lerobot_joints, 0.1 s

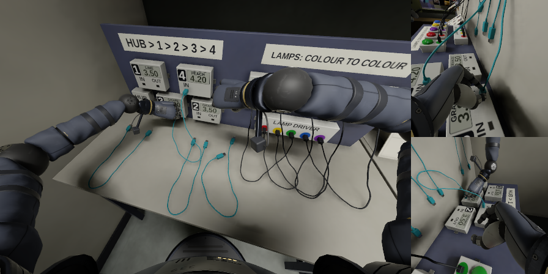R joints 97 44 -78 131 54 -69 3, 500 -70 1059, 72 -19 -67, 26 97 0, 18, tips 15 24 125, 15 70 125, 7 44 74, -10 40 66, -22 39 59. L joints 70 46 -76 81 116 -39 -107, 668 146 883, 71 -23 -67, 27 96 -4, 3, tips 16 -35 124, 15 -61 126, 6 -45 62, -10 -43 56, -22 -42 51. Torso joints 612. Base. Head 0 48. Camera 129 0 1322, 67 0 -74, 0 -100 0
{"right_j1.pos": 96.8, "right_j2.pos": 44.2, "right_j3.pos": -78.0, "right_j4.pos": 131.4, "right_j5.pos": 54.4, "right_j6.pos": -69.3, "right_j7.pos": 2.7, "right_grip.pos": 19, "right_thumb_x.pos": 14.6, "right_thumb_y.pos": 23.9, "right_thumb_z.pos": 124.7, "right_index_x.pos": 15.1, "right_index_y.pos": 69.9, "right_index_z.pos": 125.3, "right_middle_x.pos": 6.6, "right_middle_y.pos": 43.6, "right_middle_z.pos": 73.7, "right_ring_x.pos": -9.6, "right_ring_y.pos": 40.2, "right_ring_z.pos": 65.9, "right_little_x.pos": -21.6, "right_little_y.pos": 39.1, "right_little_z.pos": 59.3, "left_j1.pos": 70.5, "left_j2.pos": 45.6, "left_j3.pos": -75.6, "left_j4.pos": 81.5, "left_j5.pos": 116.1, "left_j6.pos": -39.3, "left_j7.pos": -107.4, "left_grip.pos": 3, "left_thumb_x.pos": 15.6, "left_thumb_y.pos": -34.7, "left_thumb_z.pos": 123.8, "left_index_x.pos": 15.5, "left_index_y.pos": -60.7, "left_index_z.pos": 125.8, "left_middle_x.pos": 6.5, "left_middle_y.pos": -45.4, "left_middle_z.pos": 62.3, "left_ring_x.pos": -10.4, "left_ring_y.pos": -43.3, "left_ring_z.pos": 56.0, "left_little_x.pos": -22.0, "left_little_y.pos": -42.0, "left_little_z.pos": 50.5, "t1.pos": 612.0, "forward.pos": 0.0, "left.pos": 0.0, "turn_left.pos": 0.0, "pan.pos": 0.0, "tilt.pos": 48.0}

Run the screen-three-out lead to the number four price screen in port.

{"right_j1.pos": 96.8, "right_j2.pos": 44.2, "right_j3.pos": -78.0, "right_j4.pos": 131.4, "right_j5.pos": 54.4, "right_j6.pos": -69.3, "right_j7.pos": 2.7, "right_grip.pos": 19, "right_thumb_x.pos": 14.8, "right_thumb_y.pos": 23.8, "right_thumb_z.pos": 124.7, "right_index_x.pos": 14.8, "right_index_y.pos": 70.0, "right_index_z.pos": 125.7, "right_middle_x.pos": 6.6, "right_middle_y.pos": 43.7, "right_middle_z.pos": 73.9, "right_ring_x.pos": -9.6, "right_ring_y.pos": 40.2, "right_ring_z.pos": 66.1, "right_little_x.pos": -21.3, "right_little_y.pos": 38.7, "right_little_z.pos": 58.4, "left_j1.pos": 70.5, "left_j2.pos": 45.6, "left_j3.pos": -75.7, "left_j4.pos": 81.5, "left_j5.pos": 116.0, "left_j6.pos": -39.2, "left_j7.pos": -107.3, "left_grip.pos": 6, "left_thumb_x.pos": 15.6, "left_thumb_y.pos": -32.6, "left_thumb_z.pos": 123.8, "left_index_x.pos": 15.5, "left_index_y.pos": -62.7, "left_index_z.pos": 125.8, "left_middle_x.pos": 6.4, "left_middle_y.pos": -45.5, "left_middle_z.pos": 62.3, "left_ring_x.pos": -10.8, "left_ring_y.pos": -42.7, "left_ring_z.pos": 55.6, "left_little_x.pos": -21.6, "left_little_y.pos": -42.0, "left_little_z.pos": 50.4, "t1.pos": 611.9, "forward.pos": -0.1, "left.pos": 0.0, "turn_left.pos": 0.0, "pan.pos": 0.0, "tilt.pos": 48.0}
